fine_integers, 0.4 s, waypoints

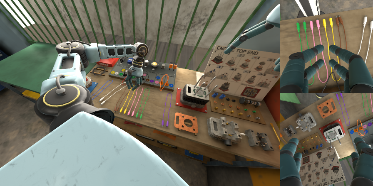R 548 -25 1228, 0 0 -100, 0 100 0, 112, tips 19 -66 131, 19 66 131, -19 66 131, -19 -66 131. L 363 348 933, -46 -13 -88, -27 96 0, 10, tips 19 13 131, 19 -13 131, -19 -13 131, -19 13 131. Base. Head 43 54. Camera 108 52 1399, 43 40 -81, 68 -74 0
54779,-2471,122800,4,-31405,37,11170,1858,-6585,13116,1857,6569,13122,-1857,6569,13122,-1857,-6569,13122,36277,34798,93264,3644,-26227,898,956,1857,1295,13096,1857,-1281,13130,-1857,-1278,13121,-1857,1333,13131,0,0,0,7439,9377

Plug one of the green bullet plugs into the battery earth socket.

54764,-2476,122800,2,-31394,41,11170,1858,-6583,13116,1857,6567,13122,-1857,6567,13122,-1857,-6567,13122,30948,21428,88913,3662,-20991,2004,963,1857,1260,13134,1857,-1383,13130,-1857,-1377,13121,-1857,1346,13107,0,-6,2,7436,9375
